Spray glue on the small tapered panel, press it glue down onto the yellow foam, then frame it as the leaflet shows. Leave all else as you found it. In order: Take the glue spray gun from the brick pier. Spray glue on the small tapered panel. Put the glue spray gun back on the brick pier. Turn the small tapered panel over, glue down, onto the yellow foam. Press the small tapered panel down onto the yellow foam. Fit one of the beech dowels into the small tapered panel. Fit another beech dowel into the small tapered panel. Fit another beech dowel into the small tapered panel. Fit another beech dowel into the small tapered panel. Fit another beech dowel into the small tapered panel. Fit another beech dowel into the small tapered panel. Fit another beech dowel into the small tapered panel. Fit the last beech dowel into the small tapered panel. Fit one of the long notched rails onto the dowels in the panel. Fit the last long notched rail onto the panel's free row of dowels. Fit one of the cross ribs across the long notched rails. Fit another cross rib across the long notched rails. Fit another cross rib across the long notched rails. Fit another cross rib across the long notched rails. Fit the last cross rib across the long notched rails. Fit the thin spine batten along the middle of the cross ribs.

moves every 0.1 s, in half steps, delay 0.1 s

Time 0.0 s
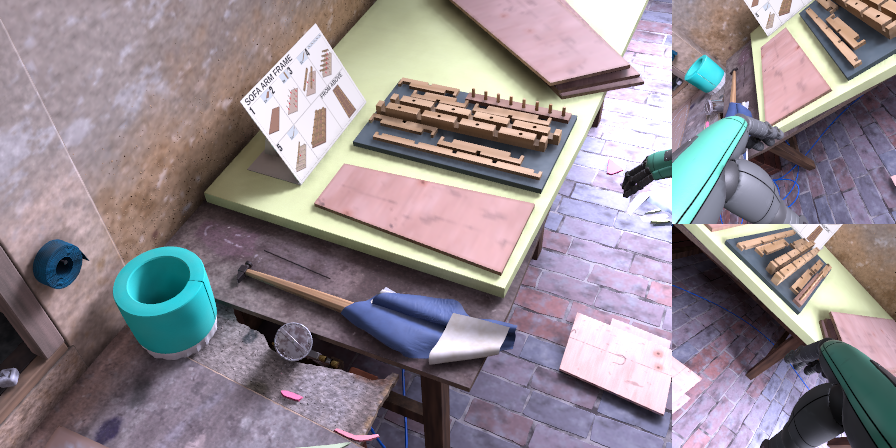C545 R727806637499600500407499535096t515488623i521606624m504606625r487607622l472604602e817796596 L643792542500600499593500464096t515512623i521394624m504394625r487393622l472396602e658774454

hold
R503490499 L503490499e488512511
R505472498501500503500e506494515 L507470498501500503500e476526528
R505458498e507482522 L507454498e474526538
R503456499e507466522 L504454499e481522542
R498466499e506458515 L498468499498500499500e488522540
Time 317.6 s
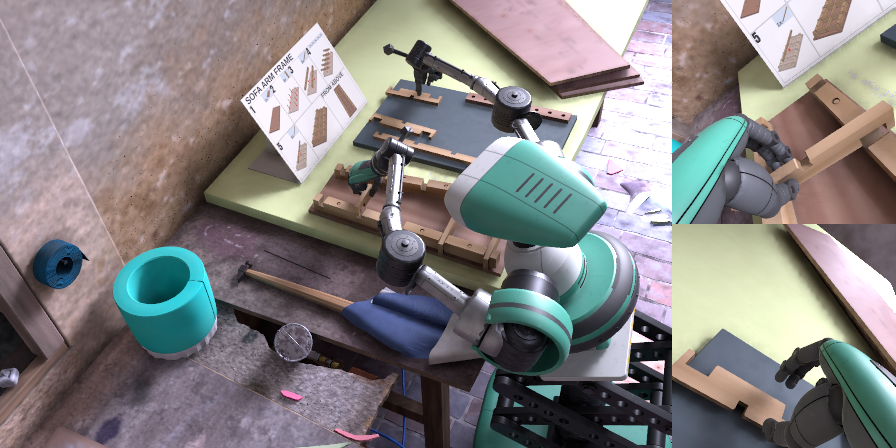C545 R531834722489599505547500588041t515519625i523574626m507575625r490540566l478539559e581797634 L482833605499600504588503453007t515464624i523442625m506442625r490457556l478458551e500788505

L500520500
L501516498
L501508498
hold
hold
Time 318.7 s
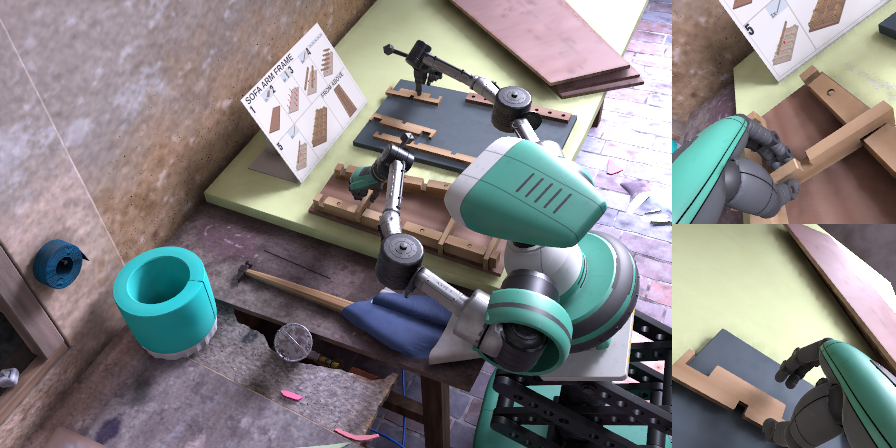C545 R531834722489599505547500588041t515519625i523574626m507575625r490540566l478539559e581797634 L482838605499600504588503453007t515464624i523442625m506442625r490457556l478458551e499790504

L503502499
L504502501e499510502
L501502503e501514504
L499502504500500500500e501512503
L496500501
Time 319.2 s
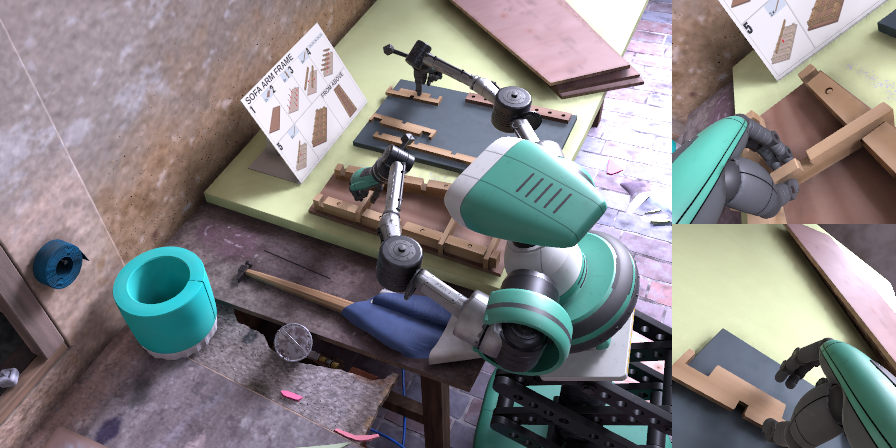C545 R530834722489599505547500588041t515519625i523574626m507575625r490540566l478539559e581797634 L482838605499600504588503453007t515464624i523442625m506442625r490457556l478458551e499792505

hold
L499500497
L501502498
hold
hold
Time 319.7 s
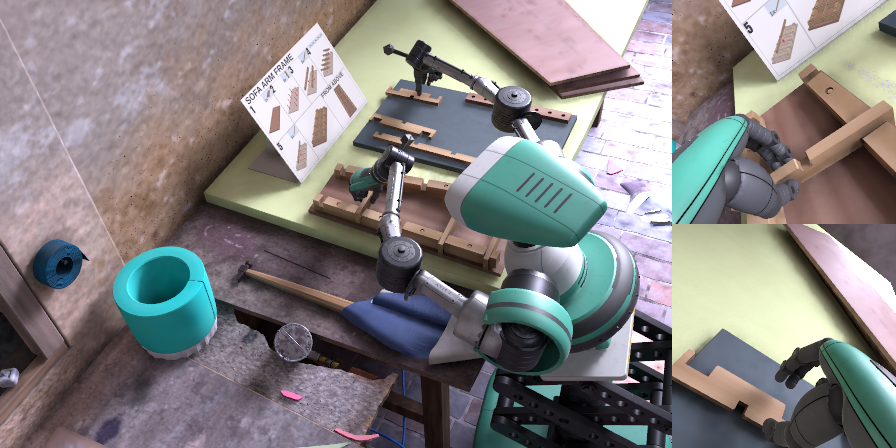C545 R531834722489599505547500588041t515519625i523574626m507575625r490540566l478539559e581797634 L482839605499600504588503453007t515465624i523442625m506442625r490457556l478458551e498793505

hold
L501506498
L501514498
L501518498
L500516500
hold
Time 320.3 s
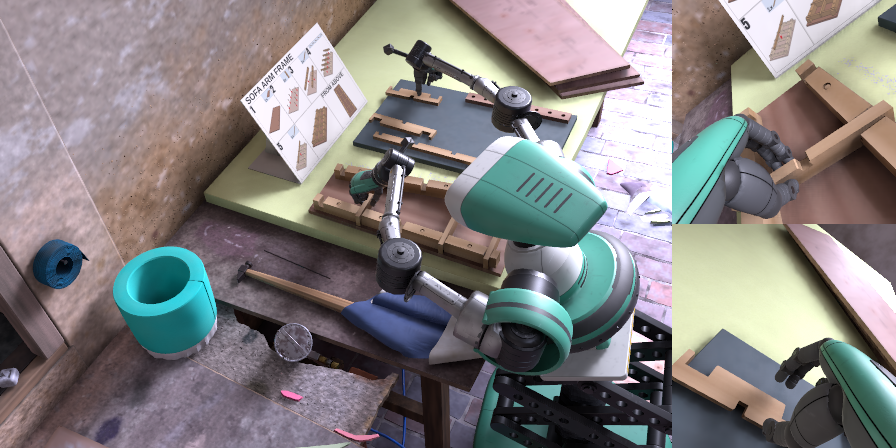C545 R531834722489599505547500588041t515519625i523574626m507575625r490540566l478539559e581797634 L482842605499600504588503453007t515464624i523442625m506442625r490457556l478458551e498794505

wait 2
Lt501490498i500505499m500505498
Lt500497499i500502499m500502499
Lt500501500i500499500m500499500
Li499498500
Lt500501500i500498500m500498500
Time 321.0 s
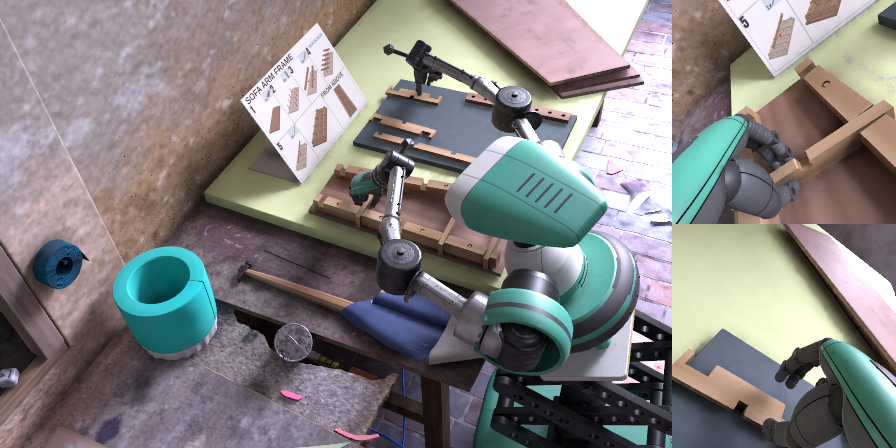C545 R531834722489599505547500588041t515519625i523574626m507575625r490540566l478539559e581797634 L482843605499600504588503453011t515467624i523441625m506441625r490457556l478458551e498795505

Lt500502500i500497500m500497500
Lt500505500i500495500m500494500r500501501l500501501
Lt500506500i500495500m500494500r500502504l501502503
Lt500504500r500501503l500502505
Li501498500r500501507l500501503
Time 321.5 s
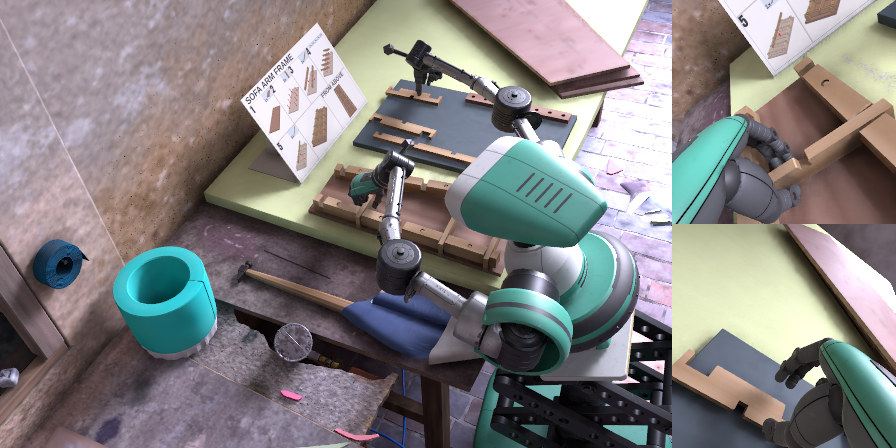C545 R531834722489599505547500588041t515519625i523574626m507575625r490540566l478539559e581797634 L482843605499600504588503453022t515472624i523435625m506435625r490459559l479460554e498795505

Lm500499501l500500502
Ll501500502
Lr500500502
Lr500500502l500500502
Ll500500502
R499494497500502500500 L501494498t500501501i500499501
R494468481 L501464498l500500502
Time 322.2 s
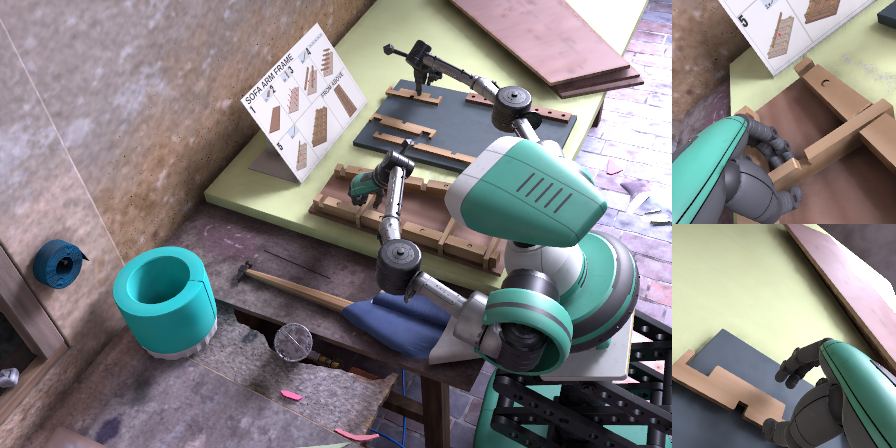C545 R531834722489599505547500588041t515519625i523574626m507575625r490540566l478539559e580797634 L482843605499600504588503453024t515472624i524434625m506434626r490459566l479461558e498794505

R488444460499502497500 L500430500
R480452434498504495500e516478501 L502410501
R472476414496506492500 L504418499e514460507
R467496404494508492500 L503450499
R466500402494508492500 L500478500
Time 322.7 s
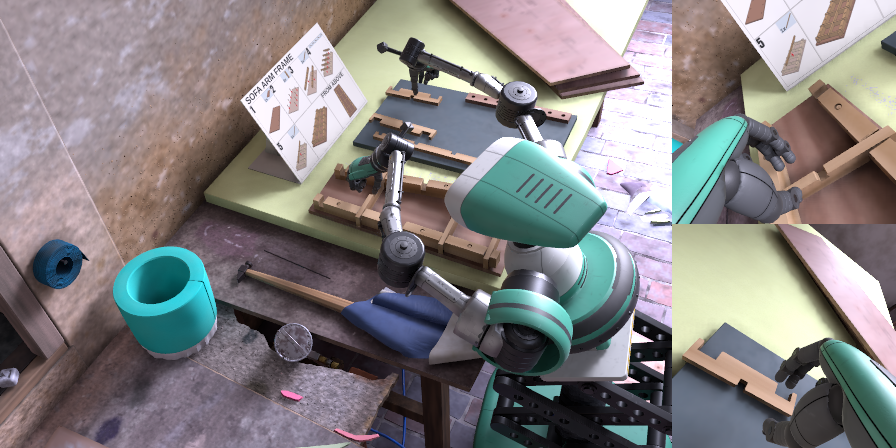C545 R525825707493600504550500587041t515519625i523574626m507575625r490540566l479539559e584793634 L482825605499600504588503453025t515473625i524433626m506434626r490459566l478461560e500786505

R468508402494506492500
R469516407494506492500
R479536433494504494500
R488552460495502496500
R495542484
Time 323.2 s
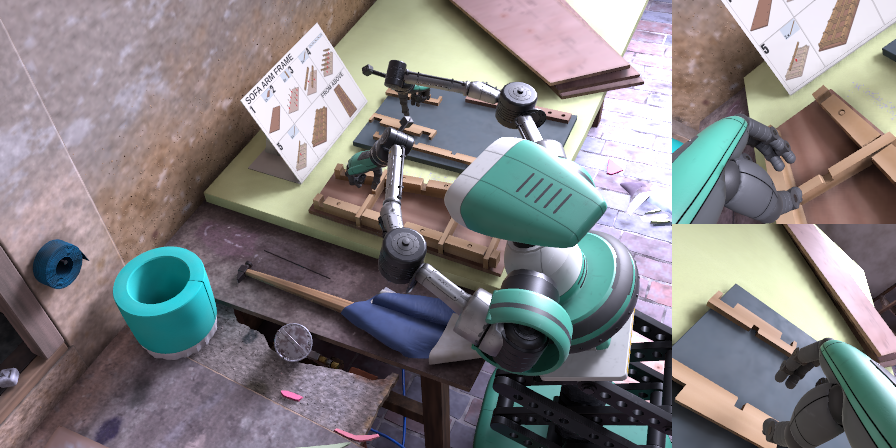C545 R518830686500600501554500584041t515519625i523574626m507575625r490540566l479539559e584795634 L482824605499600504588503453025t515473625i524433626m506434626r490459566l478461560e501786505

hold
hold
hold
hold
R498518495497500501500
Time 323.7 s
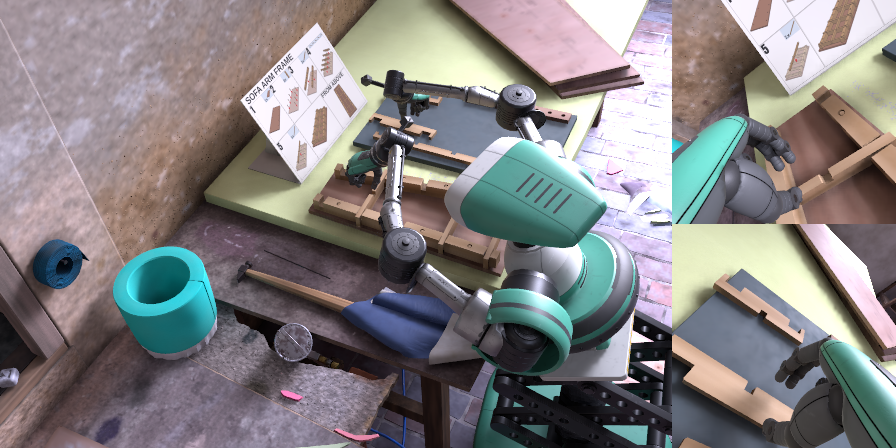C545 R518834685500600500554500584041t515519625i523574626m507575625r490540566l479539559e583796634 L482824605499600504588503453025t515473625i524433626m506434626r490459566l478461560e500786505

R495534490
R496540492
R497530497
R501518498
hold
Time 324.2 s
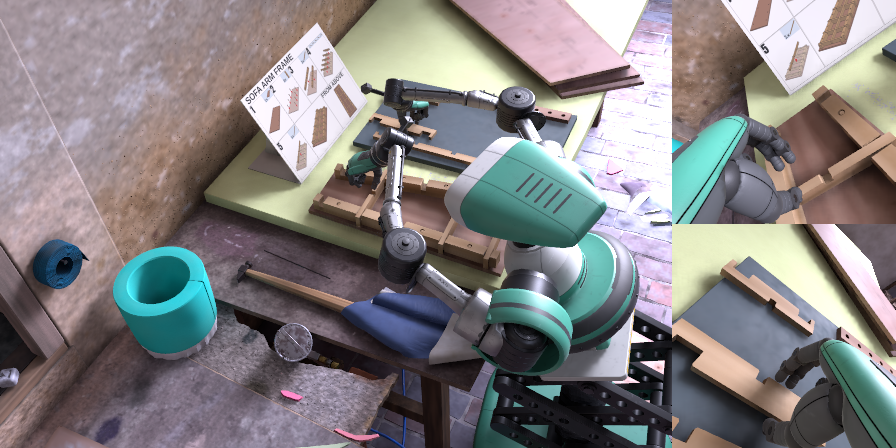C545 R517842683499600499554501584041t515519625i523574626m507575625r490540566l479539559e583798634 L482824605499600504588503453025t515473625i524433626m506434626r490459566l478461560e500786505

Rm500499500
R500500500t500501499
Rt500504499i500496499m500498500
Rt500506500i500494500m500495501
Rt500504500m500495500
Rt500504500i500499500m500495500
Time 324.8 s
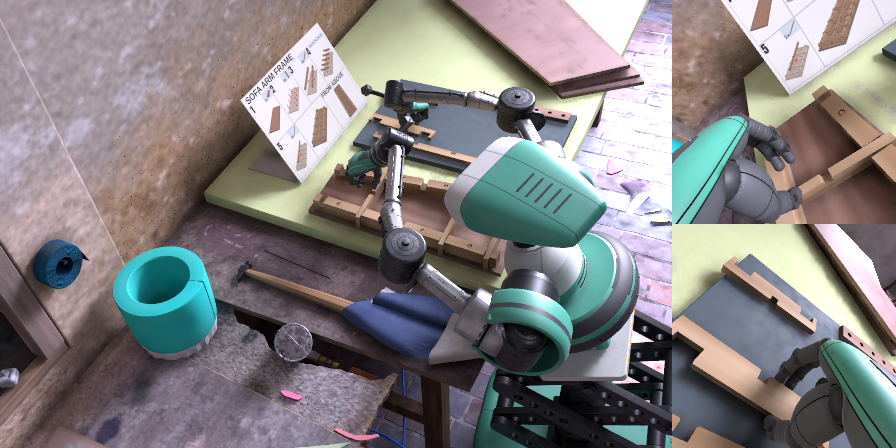C545 R517842683499600499554501584034t515522625i523571626m507571626r490540566l479539559e584798634 L482824605499600504588503453025t515473625i524433626m506434626r490459566l478461560e500786505

Rt500501500i500498500m500499500
Rt500506499i500496499m500497499
Rt501512497i500492498m499494498r500500497l501501498
Rt501517496i499491498m499492497
R500498500l501501497
R500488500r500500497
R502474501m500493498l500500498
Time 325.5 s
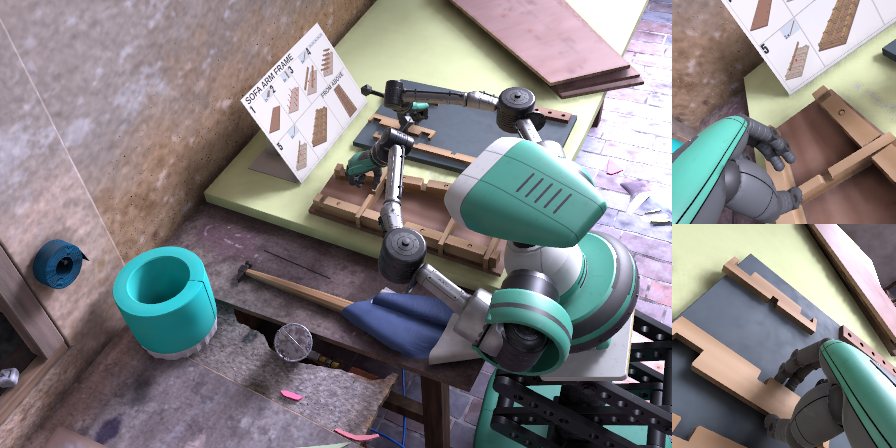C545 R517841683499600499554501584031t515523624i523569625m506569625r490540563l479540556e583798634 L482824605499600504588503453025t515473625i524433626m506434626r490459566l478461560e500786505

R502456501r500500497l500500498
R500444500e497480497
R500438500r500500497l500500498e491476497
R500442500e491478497
R500464500r499501497l500501498
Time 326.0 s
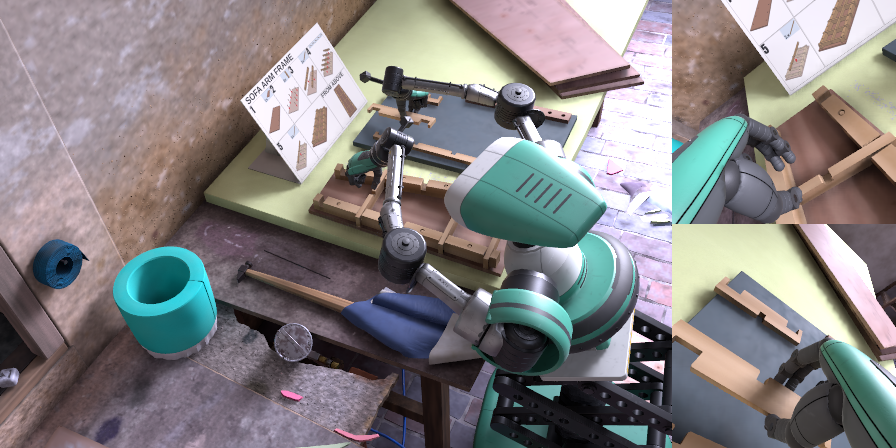C545 R517828683499600499554502584031t515523624i523569625m506569625r491540559l479540554e582794634 L482824605499600504588503453025t515473625i524433626m506434626r490459566l478461560e500786505

R502486501
hold
Rr500501499l500501498
hold
hold
R482494454511486504500r500502499 L484486471498500495500
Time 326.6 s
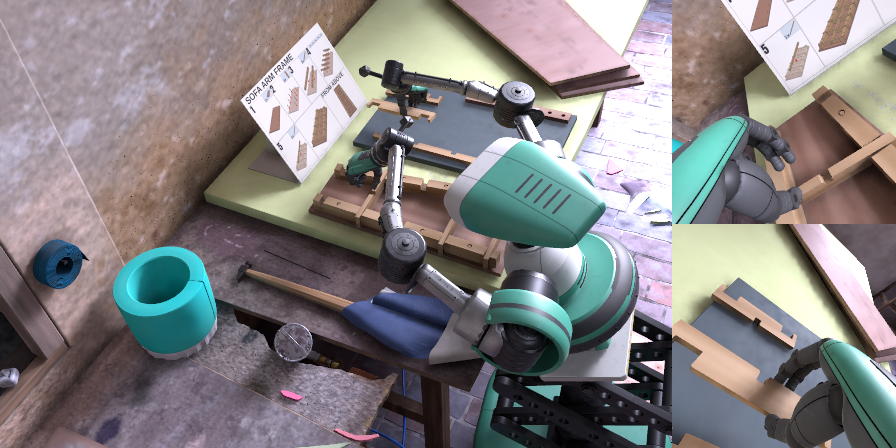C545 R517826684499600499554502584031t515523624i523569625m506569625r490542556l478542551e582793633 L482824605499600504588503453025t515473625i524433626m506434626r490459566l478461560e500787505

R466486408525470508500 L469472443494500492500e469486454
R459480384532464511500 L460462425495500490500e466468438
R460480383532462511500 L462462426495500490500e472466440
R461488387531462509500 L462466428493500489500e475478445
R458488388531462509500 L461466429491500489500e478486446
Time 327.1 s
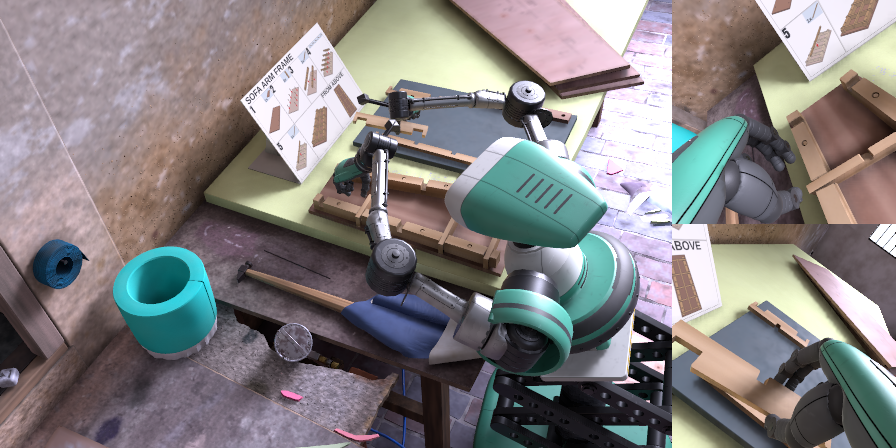C545 R507823658489597523528480594031t515523624i523569625m506569625r490543556l478542550e588794634 L473816588507600500588494453025t515473625i524433626m506434626r490459566l478461560e493781491

R459484386530462510500 L461464429491500489500
R461484385530462510500 L463464428493500489500
R463484388530464510500 L463464428492500491500
R462488390530464510500e456486491 L461466429492500491500
R462488390530462510500 L461466429493500489500
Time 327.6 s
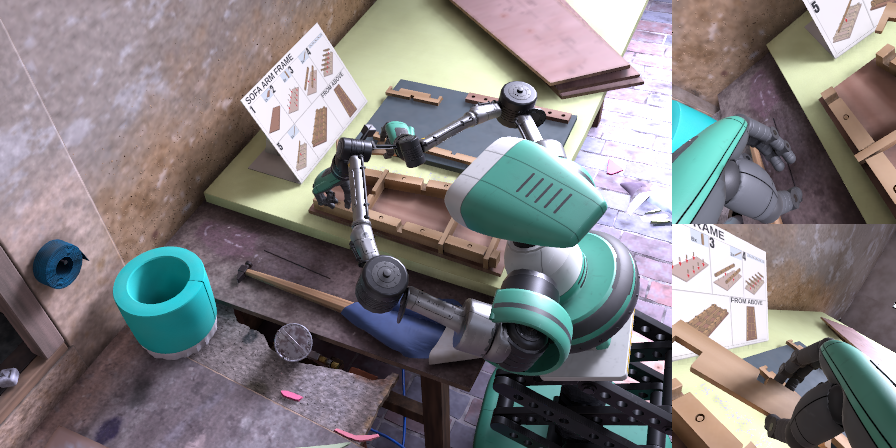C545 R495819630469585543500454589031t515523624i523569625m506569625r490543556l478542550e581792633 L463808569516598493587482454025t515473625i524433626m506434626r490459566l478461560e488779479

R462486390531462509500 L461464429493502489500e492488463
R464486390531464509500 L463464428493502489500e495488465
R463488392530464510500 L463464428492500491500e498486468
R463490392530462510500 L463466430492500491500e499490472
R462488394530462510500 L463466436493500489500e501490485
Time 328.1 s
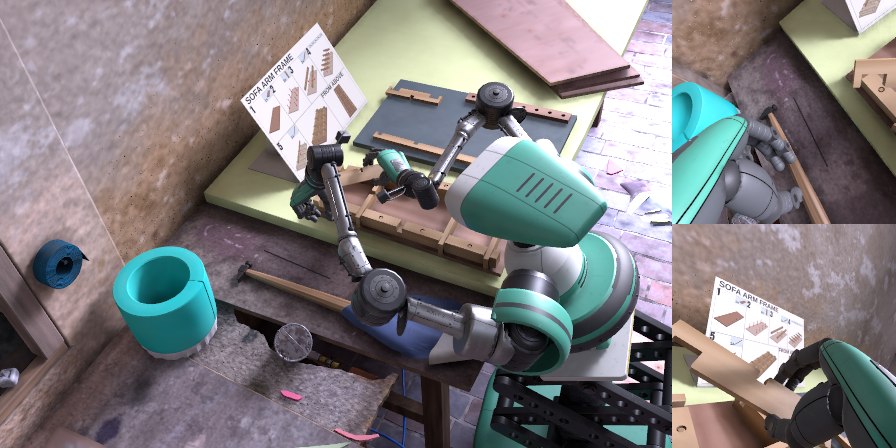C545 R484815602447567552478430568031t515523624i523569625m506569625r490543556l478542550e565788628 L453798550525596487585472455025t515473625i524433626m506434626r490459566l478461560e487776470

R462486394530462510500 L474468464493500489500e507488511
R462490394531462509500 L492478499492500491500e513486536
R462488394532462511500 L514498534e513490543
R464486397532464511500 L529518546
R464488397530464510500e452478454 L528540529498500499500
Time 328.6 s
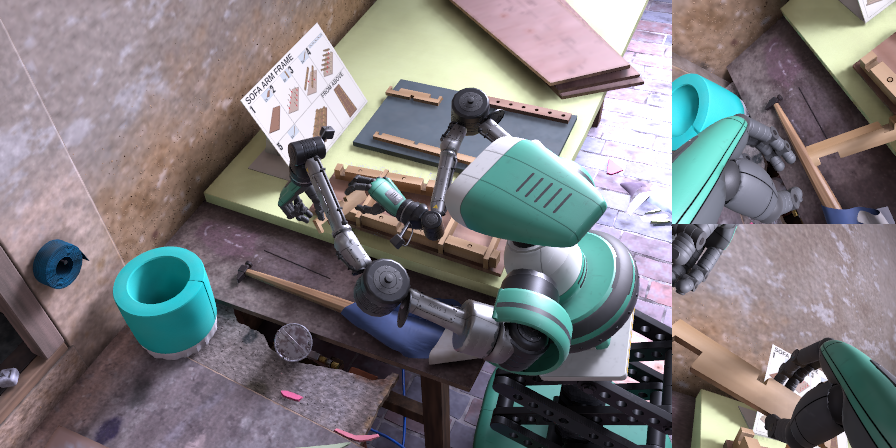C545 R473811575426547547467412535031t514523624i523569625m506569625r490543556l478542550e549783617 L453796551531593483583464456025t515473625i524433626m506434626r490459566l478461560e489774476

R464488403529464508500e462476455 L521542507
R477492437519476507500 L511528498
R493496477
L502498501
Rt503516496i499491498 L502498501
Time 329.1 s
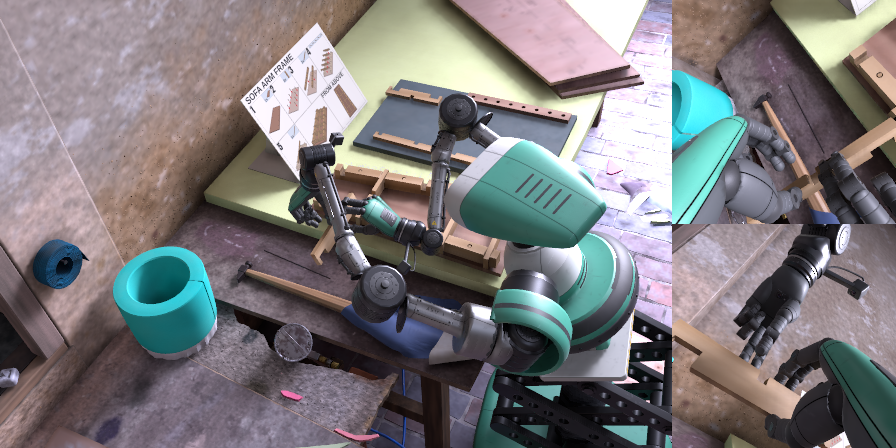C545 R467809561416537540467407517031t514523624i523569625m506569625r490543556l478542550e543780610 L456802552531593483583464457025t515473625i524433626m506434626r490459566l478461560e487777474

hold
hold
R500500500 L506516489501498498500
L511530481499496497500
L513540481499496497500
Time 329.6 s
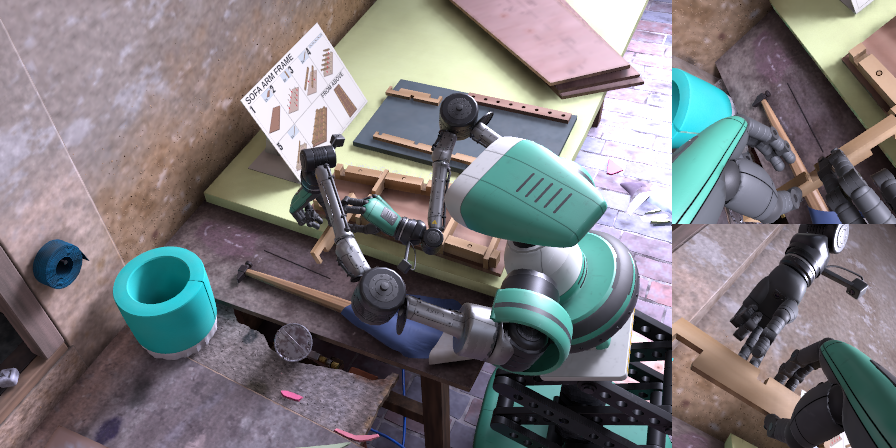C545 R467809561416538540466407517031t515523624i523569625m506569625r490543556l478542550e543780610 L457805550533593483583463458025t515473625i524433626m506434626r490459566l478461560e486779471

L514536490
L510522495
hold
hold
hold
hold
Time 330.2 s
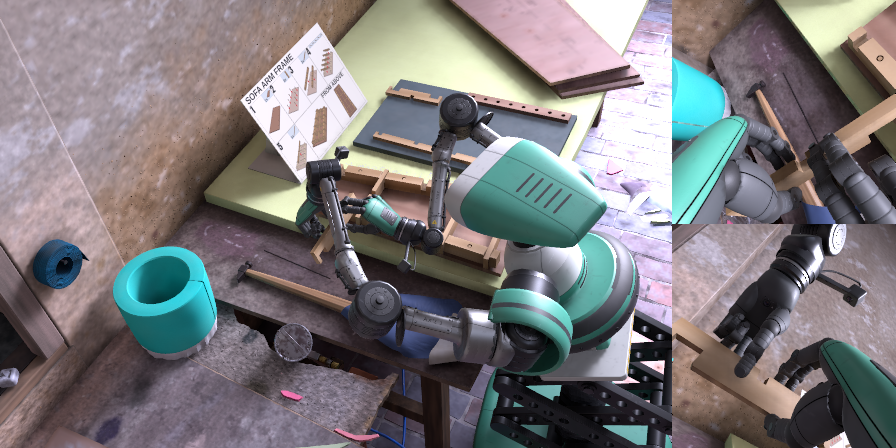C545 R467809561416538540466407517031t515523624i523569625m506569625r490543556l478542550e543780610 L459810548533593483583463459025t515473625i524433626m506434626r490459566l478461560e485782467

L500500500
Lt500493500i500507500m500506500
hold
Lt500493500i500507500m500506500
Lt500494499i500507499m500506499
Rt501516496m500494498 Lt500494500i500507500m500506500
Lt500499500i500505500m500506500
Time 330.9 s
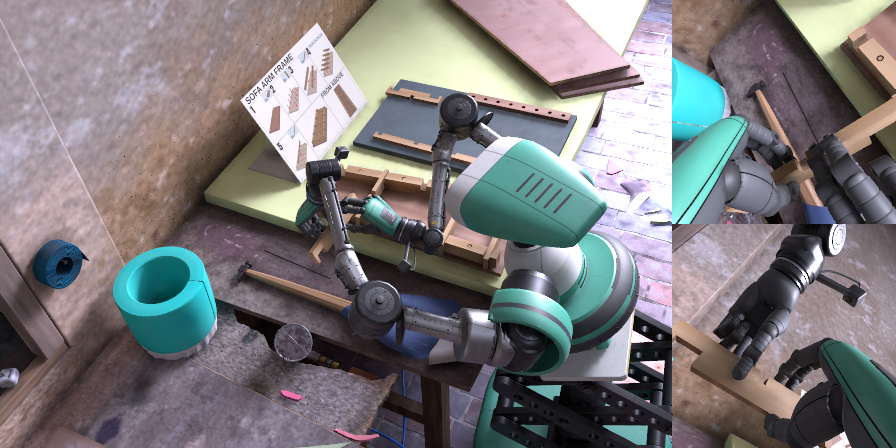C545 R467809561416538540466407517031t515523624i523569625m506569625r490543556l478542550e543780610 L458810548533593483583463459010t515466625i524442626m506441625r490459566l478461560e485782467

Lt501494498i499502499m500501499
Lt501487495i498504497m500503497r500500498l501500498
Lt502480493i498506497m500504496r500500497
Lt502483494i498508497m499507497l501500497
Li498509497m499508497r500500497
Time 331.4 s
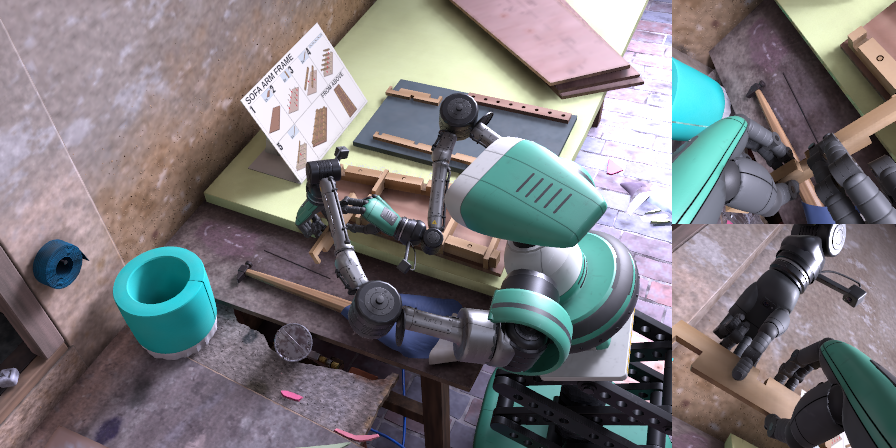C545 R467809561416538540467407517031t515523624i523569626m506569625r490543556l478542550e543780610 L459810548533593483583463459007t515464624i524442626m507442625r490459564l479461558e485782467

Lr500500497l501500497
hold
Lr500500497l500500498
Ll500500498
Rt500508498i500495499m500497499
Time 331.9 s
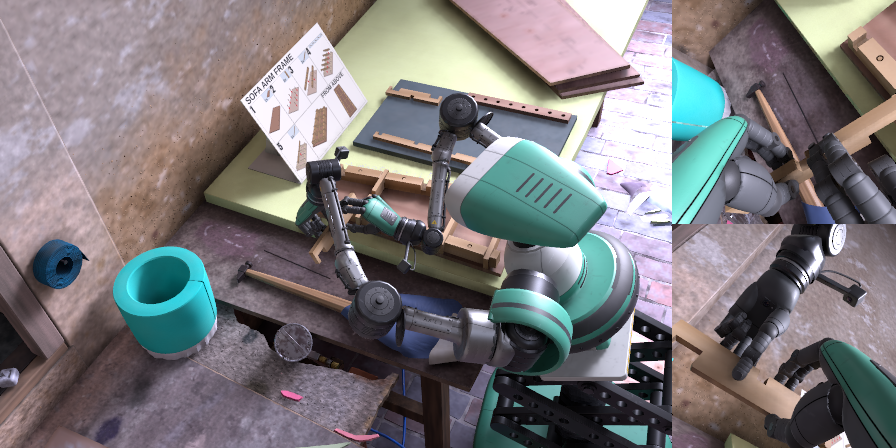C545 R467809561416538540467407517031t515523624i523569626m506569625r490543556l478542550e543780610 L459810548533593483583463458007t515465624i523443626m506443625r491460560l479461554e485782467

Rt499500500i500499500m500499500 Lr499499497l500499498
Rt500499500i500501500m500501500
Rt500499500i500502500m500502500
Rt500499500i500503500m500503500 Lr500499499l500499499
Rt500498500i500503500m500503500
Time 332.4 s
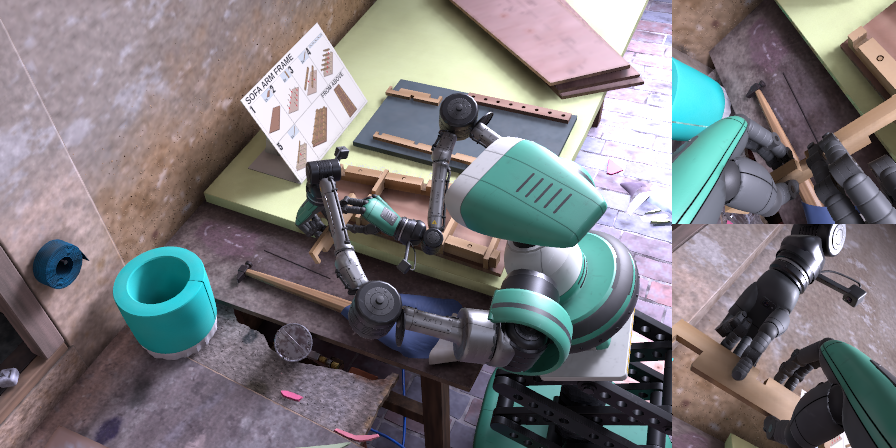C545 R467809561416538540466407517036t515521624i524572626m507572625r490543556l478542550e543780610 L458810548533593483583463459007t515465624i523443626m506443625r490459557l479459552e485782467

Rt500497500i500503500m500503500
Lt501484495r500499499l500499499
Rt500499500i500502500m500502500r500499502l500499501
Rr500498506l501498505
Rr500498504l500498504
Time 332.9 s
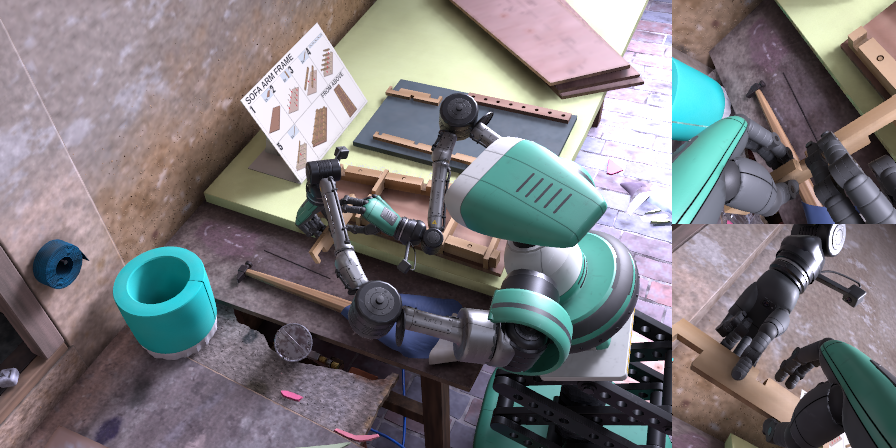C545 R467809561416538540467407517042t515518624i524575626m507575625r490542558l478541552e543780610 L458810548533593483583463459007t514465624i523443626m506443625r490457556l478458551e485782467

Rr500497505l501499506
Rr500498504l500499504
Rl501500504
Rr500500502l500500502
Rr500500502
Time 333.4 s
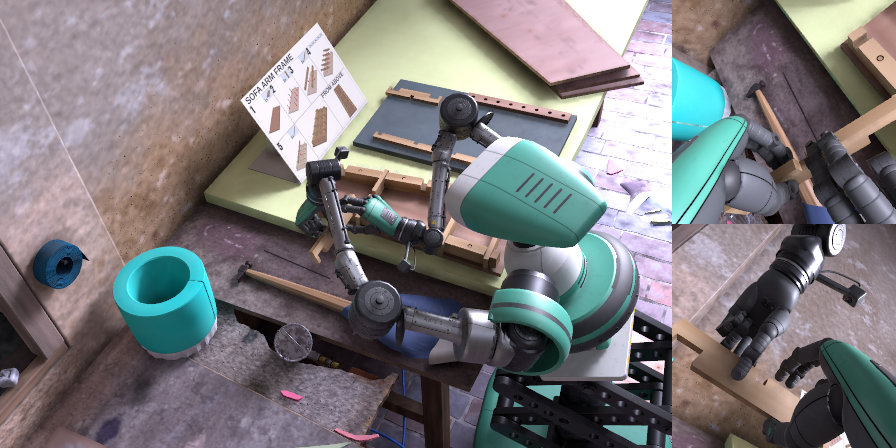C545 R467809561416538540467407517042t515518624i524576626m507575625r490539565l478539559e543780610 L458810548533593483583463459007t514465625i523443626m506442625r490457556l478458551e485782467

Rl500500501
R502498501r500501501
Rr500501501
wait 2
R539476498t500501500i500499500m500499500
R572450499e536472519
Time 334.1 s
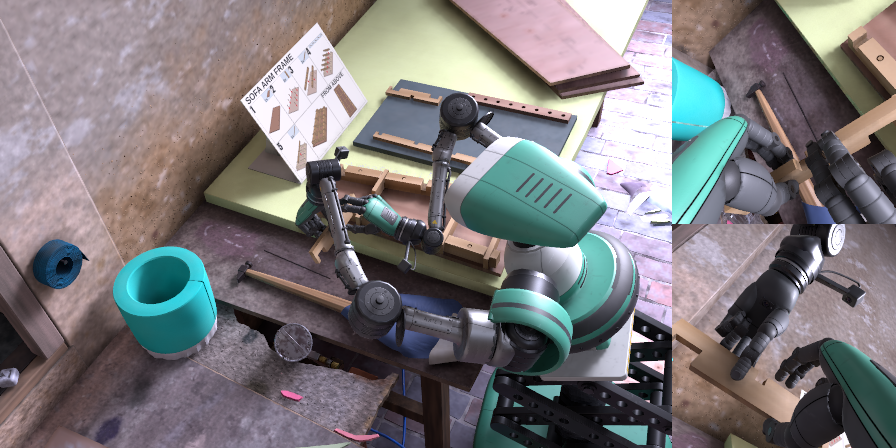C545 R470807561416538540466407517042t515519624i524575626m507575625r490540566l479539560e545780611 L458810548533593483583463459007t514465625i523443626m506442625r490457556l478458551e485782467

R570426518e561462532
R545414541500504500500
R523422567494510498500
R511440586488516498500e580502544
R499462601482524496500e566508535
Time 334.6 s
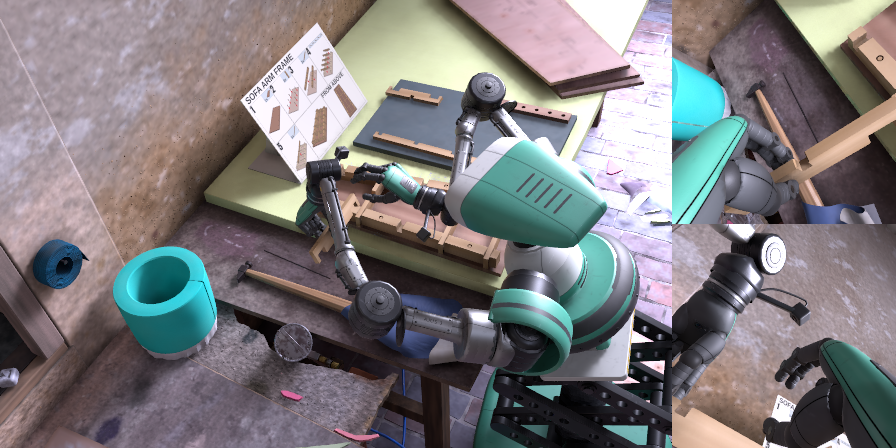C545 R481789573419540543467409523040t515519624i524575626m507574625r490540566l479539560e564775622 L459810548533593483583463459007t514465625i523443626m506442625r490457556l478458551e485782467

R493478607480528495500e552514526 L507500504
R492490609479530495500e541522523 L535508529504500508500
R492498609478530497500e535522521 L564518554508498513500e502496513
R498500611478530497500e533518516 L581520566509498516500e505492523
R502502611479530495500e533518516 L585520567509500516500e508492532
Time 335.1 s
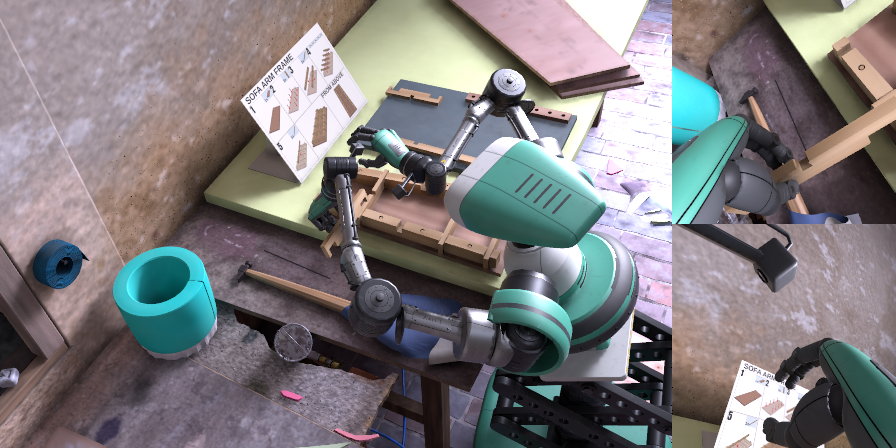C545 R480787602434553553472417549040t515519624i524575626m507574625r490540566l479539560e576779629 L469813557526596487586471458007t514465625i523443626m506442625r490457556l478458551e485781470

R507506610477528494500e533520514 L585522567509500516500
R507510610477528494500e531520513 L583522567509500516500
R511512610477526494500e530520510 L581524566509498516500
R515514609479526495500e530520510 L582524568510498514500
R520514608479526495500e529514508 L582520568510500514500
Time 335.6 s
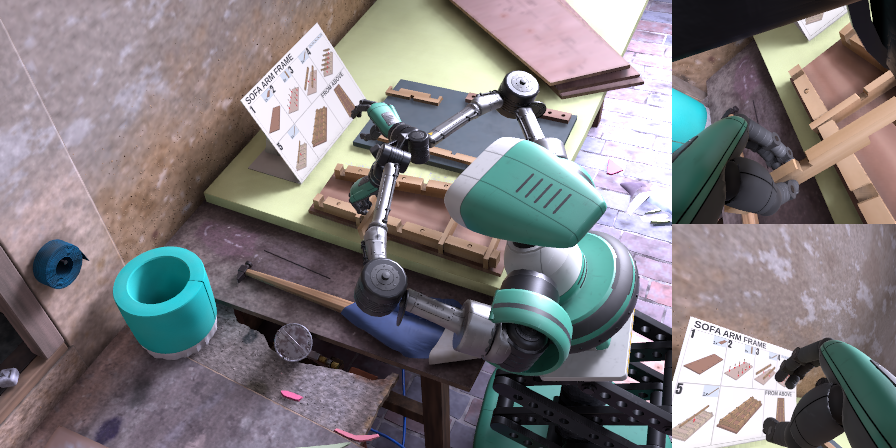C545 R483791631450568554483431571040t515519624i524575626m507574625r490540566l479539560e584785632 L490820576512599496589487457007t514465625i523443626m506442625r490457556l478458551e489780483

R522518607479526493500 L583522567509500516500
R525520606477524494500 L580528563509500516500
R527524605477524494500 L571536558510500514500
R532526604479524495500 L546544539508500509500
R533526600479524495500e512510502 L520544515
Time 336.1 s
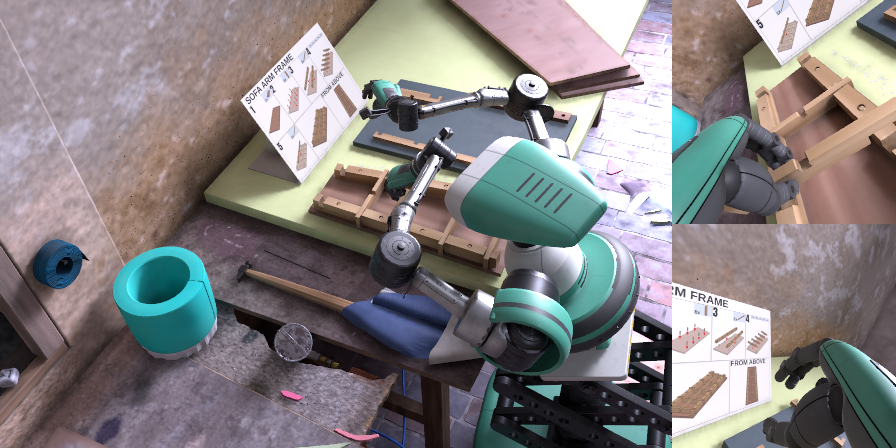C545 R491797659465581547497449586040t515519624i524575626m507574625r490540566l479539560e590789633 L508828591500600503590502456007t514465625i523443626m506442625r490457556l478458551e498780499

R536528599479524495500e513504500 L504528501e501508504
R538530598479524495500e510504501 L501510498500500500500e501500503
R545532598478524497500e508506501 Le504494501
R547536597478522497500
R550538595478522497500
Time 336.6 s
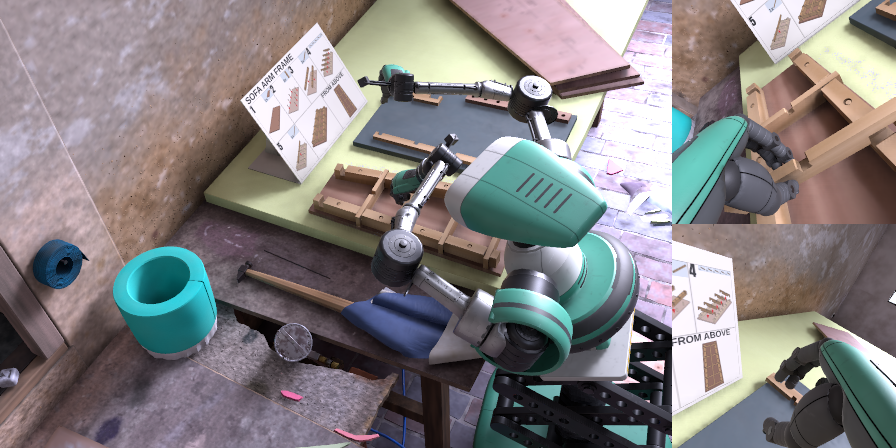C545 R502807684477591535514468594040t515519624i524575626m507574625r490540566l479539560e592791634 L509832591499600504590502456007t514465625i523443626m506442625r490457556l478458551e498781499

R551538592479522495500
R554538588478524497500
R557538587478524497500 L500498500
R562540585478522497500e480498497
R562544583478522497500e475496500
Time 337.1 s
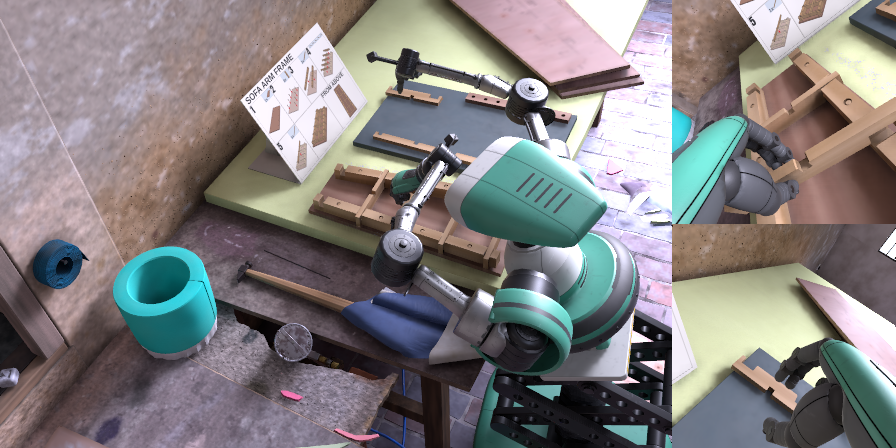C545 R517818707486597518532487594040t515519624i524575626m507574625r490540566l479539560e589792634 L509832591499600504590502456007t514465625i523443626m506442625r490457556l478458551e498781499

R564548579480522497500e466496499
R557554573482522498500
R541562552487516500500
R522566529492508499500
R509544511
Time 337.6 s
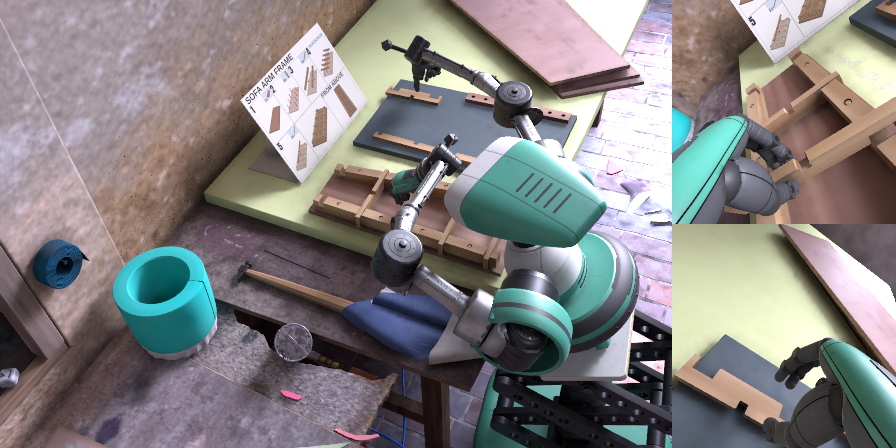C545 R530833722489599505546501589040t515519624i524575626m507574625r490540566l479539560e580794633 L509832591499600504590502456007t514465625i523443626m506442625r490457556l478458551e498781499

hold
hold
Lt500485495i499508497m500508496
L500500500
L500508500
